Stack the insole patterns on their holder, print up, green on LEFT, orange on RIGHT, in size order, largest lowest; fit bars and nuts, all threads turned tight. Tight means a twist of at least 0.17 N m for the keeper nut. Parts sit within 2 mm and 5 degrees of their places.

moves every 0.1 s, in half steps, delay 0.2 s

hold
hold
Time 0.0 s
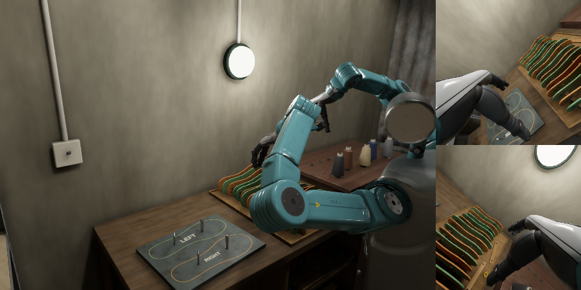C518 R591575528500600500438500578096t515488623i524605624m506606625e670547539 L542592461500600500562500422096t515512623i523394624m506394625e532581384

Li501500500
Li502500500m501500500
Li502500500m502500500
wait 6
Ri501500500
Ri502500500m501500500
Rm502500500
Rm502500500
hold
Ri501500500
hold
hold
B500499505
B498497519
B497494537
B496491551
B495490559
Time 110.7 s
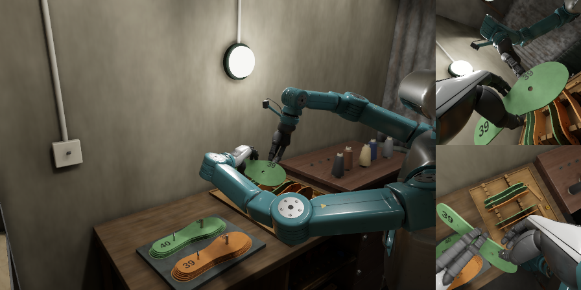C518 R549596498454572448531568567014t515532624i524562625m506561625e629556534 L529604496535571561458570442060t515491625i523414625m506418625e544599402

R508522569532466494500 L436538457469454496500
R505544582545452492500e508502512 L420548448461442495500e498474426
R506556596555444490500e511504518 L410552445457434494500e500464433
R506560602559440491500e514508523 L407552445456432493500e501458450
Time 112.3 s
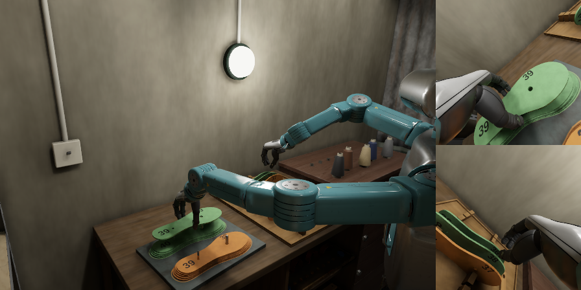C518 R556624556494597522441479578012t515533624i524560625m506561625e641562551 L477638465500600501565501424060t515491625i523414625m506418625e543585394

R500512500499500501500e500500500 L501502501
R499524501e496506499 L500504500500500497500
R499534501 L499504501
R500540500t500503500i500498500m500498500 L500504503500500497500
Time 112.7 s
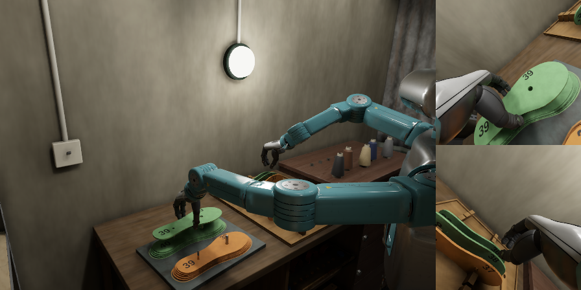C518 R556626556493598521441479578012t515533624i524560625m506561625e640562550 L478639465500600501565501424060t516490624i523414625m506418625e543585394

R500538500t500505500i500496500m500496500 L501506501501500499500
R500532500i500496500m500496500 L500510500
R500520500t500505500i500495500m500495500 L500512500
Rt500505500i500495500m500495500 L500512500
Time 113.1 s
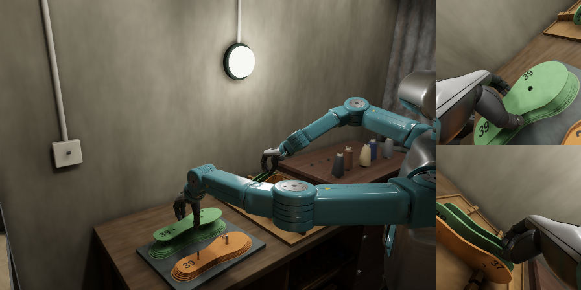C518 R556633556493598521441479578006t515536624i524558625m506558625e639567551 L478640465501600502565500424060t516490624i523414625m506418625e542586395

R500502500t500503500i500495500m500495500 L500510500
Rt501504498i499499499m500499499 L500506500
Rt501511496i498496498m499497498 L500504500
Rt502517493i498494497m499494496
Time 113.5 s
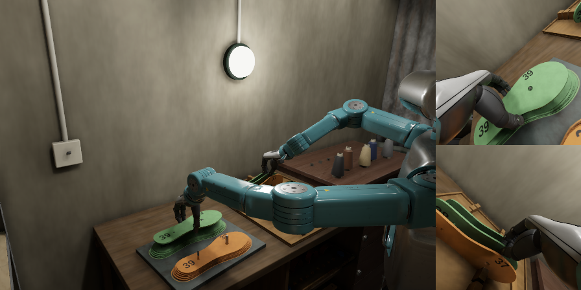C518 R556635556493597521441479578001t515538625i524554626m507554626e639567551 L478642465501600502565500424060t516490624i523414625m506418625e543587395

Rt502517494i498492497m499492496
hold
R500498500 L500500500
R500484500 L500504500
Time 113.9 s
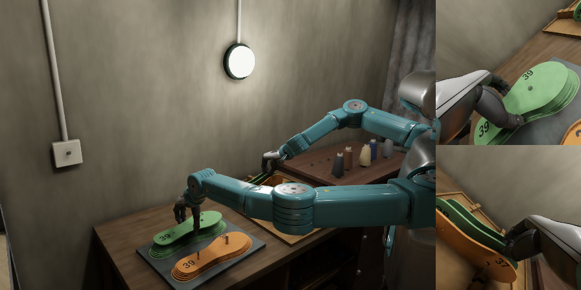C518 R556635556493598521441479578000t515541624i523555625m506555625e639568551 L478643465501600502565500424060t516490624i523414625m506418625e543587395

R500462500 L500512500t500488499i500507500m500506499
R500430500e514462499 L500520500t500496500i500502500m500502500
R500406500497502500500e517448493 L500522500t500501500i500499500m500499500
R498396490493506502500e513444488 L501518501t500501500i500498500m500498500
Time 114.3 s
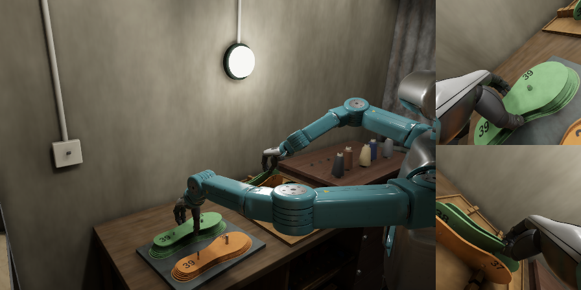C518 R556628556494598521441479578000t515541624i523555625m506555625e640564551 L478645465501600502565500424060t516491624i524414626m506418626e543588395

R497404476487512502500 L500512500t500501500i500498500m500498500
R490426445472528505500 L500504500t500502500i500498500m500498500
R486452416456546507500 L500498500t500505500i500495500m500493500
R484472395445558508500 L500482500t500509500i500491500m500489500
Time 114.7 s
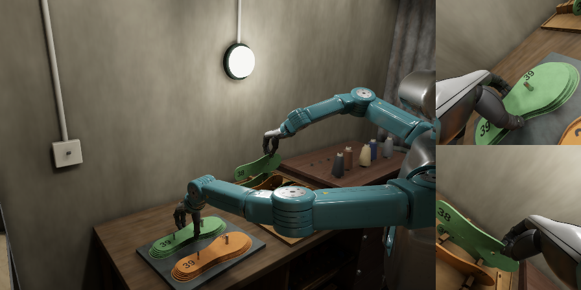C518 R555608550493599511450487586000t515541624i523555625m506554625e640554547 L478648465501600502565500424065t515493624i524411626m506415626e543590396

R482480385440562508500e457506452 L501462501500502500500t500507500i500494500
R483484381438564509500e460504451 L516436506507512501500i500498500
R486486380438564509500 L533420514517526502500i500501500
R486486380440564511500 L558414522530544505500
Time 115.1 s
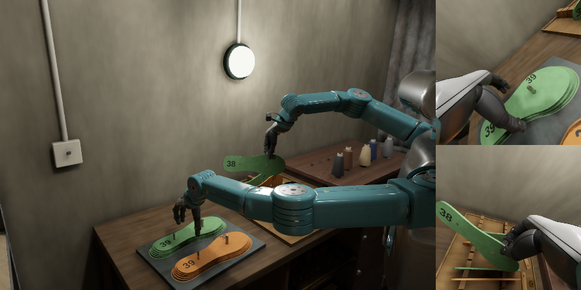C518 R551603524482595473492526596000t515540624i523555625m506554625e631555537 L479640466501600504562502422082t515501624i524404626m506405626e543587393

R487486387443560511500 L580416533540558509500e507506444
R489490410454548507500 L589416539546568509500e509518460
R493492438466534505500 L592416541549572508500e505524483
R497498468482518503500 L592418541549572508500
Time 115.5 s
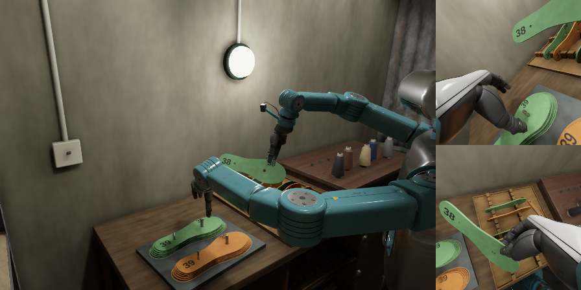C518 R547599500459577451526562574000t515540624i523555625m506554625e627557532 L494621473502596529528528408082t515502624i524405626m506405626e544587383

R498500490493506502500t501516494m500494497 L590418543549572508500
L589422547549572508500
L585434549546568506500
L571464550534552504500
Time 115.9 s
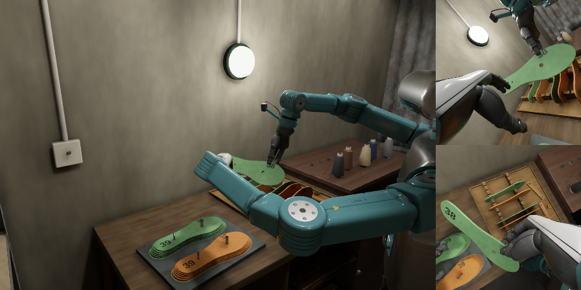C518 R547599496454572448531568566000t515540624i523555625m506554625e626558532 L514603483518581556478558422082t515502624i524405626m506405626e544593387

L552494546521532503500
L532510533511516502500
L515512519
L506510508
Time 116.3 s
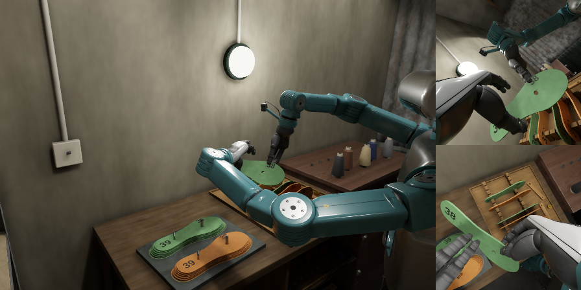C518 R547599496454572448531568566000t515540624i523555625m506554625e626558532 L526599492532571563458570442082t515502624i524405626m506405626e544597399

hold
hold
hold
L500504506498500496500t500496500i500504500m500504500
L502508510497500495500t500495501i500501500m500502500
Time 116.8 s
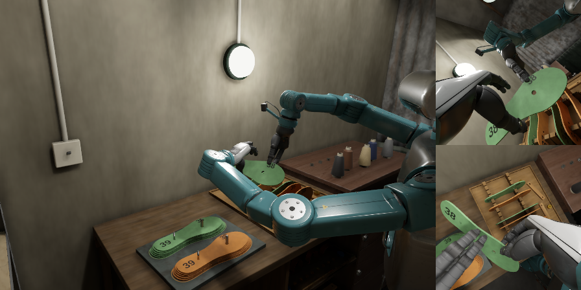C518 R547599496454572448531568567000t515540624i523555625m506554625e626558532 L527600493533571563458570443082t515502624i524405626m506405626e544598400

L505516515495502493500t500498500
L508520518t500498500i500501500m500501500
L507516514497500497500t500492500i500504500m500504499
Rt500516494 L505510510t500501500i500499500m500500499
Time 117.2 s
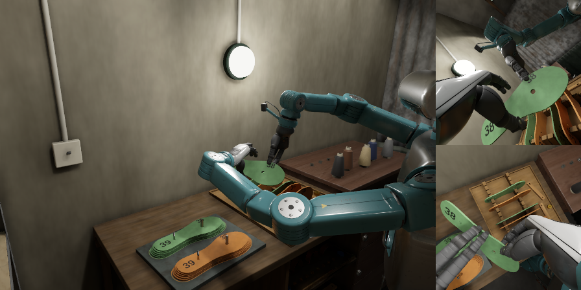C518 R547599496454572448531568566000t515540624i523555625m506554625e626558532 L528603496536571561460570441076t516498625i524407626m506407626e544599403

Lt500495500i500502500m500503500
Lt499504500i500500499m500499501
Li500501500
Lm500499500
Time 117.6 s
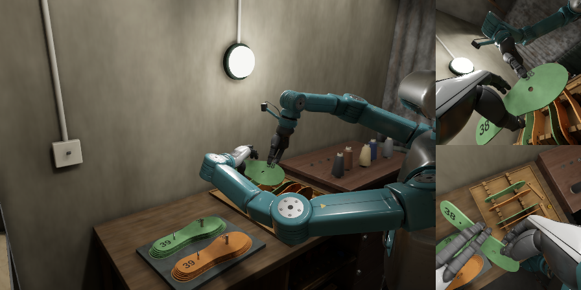C518 R547599496454572448531568567000t515540624i523555625m506554625e626558532 L529605497536571560460570441071t515495625i524409625m506409626e544599404

Lt500499499i500504500m500503499
Lm500505500
Lt500497500i500504500m500505500
Lt500495500i500505500m500505500
Lt500495500i500505500m500505500
Lt500496500i500505500m500505500
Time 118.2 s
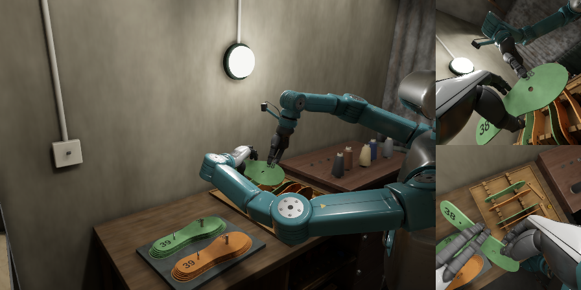C518 R547599496454572448531568567000t515540624i523555625m506554625e626558532 L529605497536571560460570441066t515495624i524413625m506414625e544599404

Lt500501500i501500500m500505500
Lm500505500
Lm500502500
Lt500492500i499503500
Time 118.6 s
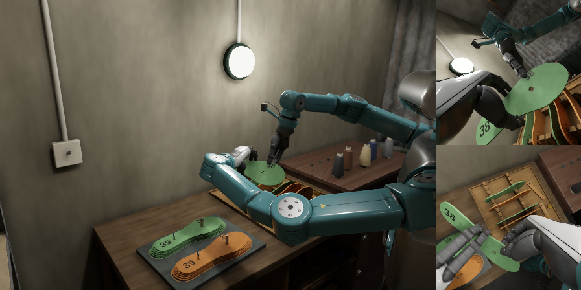C518 R547599496454572448531568567000t515540624i523555625m506554625e626558532 L529605497536571560460570441061t515493624i524415625m506419625e544599404

Lt501486500i499506500m500504499
Lt501482499i499508500m500506499
Li499508500m500507498
Lt501484498i499509499m500508498
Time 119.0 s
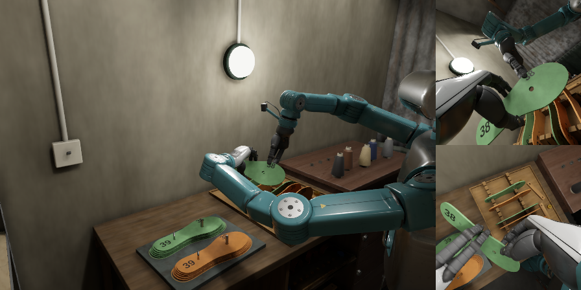C518 R547599496454572448531568567000t515540624i523555625m506554624e626558532 L529605497536571560460570441057t515490625i524416626m506420625e544599404

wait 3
R500496500t500512496i499493498m500496499 L500498500
R500494500t500504498i500498499m500499499 L500496500
Rt500499500i500501500m500501500 L501496499
Rt500499500i500501500m500501500
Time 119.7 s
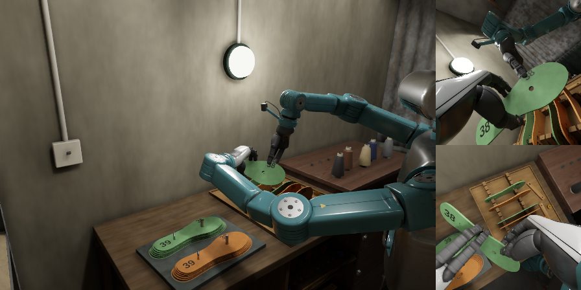C518 R547598496454572448531568567000t515540624i524555626m507554625e626558532 L529604497536571560460570441057t515491624i523417625m506421625e544599404

Rt500499500i500502500m500502500
R501498501t500498500i500503500m500502500
R506490508t500494500i500506500m500506500
R511480518t500494500m500506500 L499500499
R517474526503498500500t501495500 L493504496497494500500
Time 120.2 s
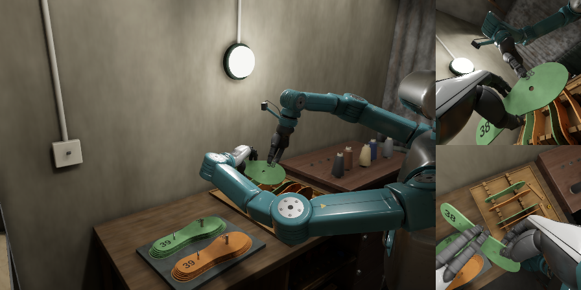C518 R547598496454572448531568567005t514537624i524558626m507557625e627558532 L529604497536571560460570441057t515491624i523417625m506421625e544599403

R525476533507492498500t501499500i500499500m500500501 L481510488491486498500
R532496531520480496500i500499500 L457524473479470497500
R540522527532466494500m500499500e518484516 L434536457469454496500
R548544524545452492500 L419546447461444495500
